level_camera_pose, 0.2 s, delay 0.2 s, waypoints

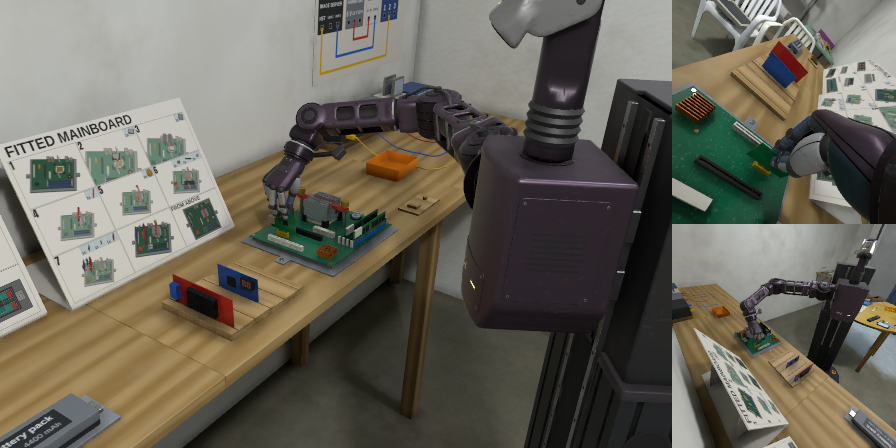R -79 580 1241, -3 100 2, -60 0 -80, 0, tips 13 34 105, 21 43 106, 6 44 105, -9 35 47, -18 35 43. Base. Camera 651, 2 43 90, 100 -5 0
R480645560497600502440500420000t500500500i500500500m500500500r500500500l500500500 B500500500

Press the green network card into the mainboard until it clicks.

R481646561497600502440500420000t503517493i497491496m499492495r501499501l501499501
